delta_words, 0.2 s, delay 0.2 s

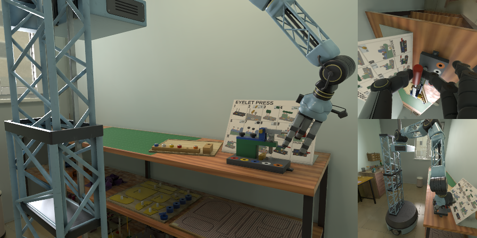R 468 178 960, -14 83 55, -52 41 -75, 13, tips 0 -20 175, 30 94 177, 0 17 177, -30 95 176. Base. Camera 332, 0 12 99, 100 1 0

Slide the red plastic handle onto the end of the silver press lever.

R left 5 away 4 tipaway 0 close 13t500529485i500500500m500456473r500500500 B500500500
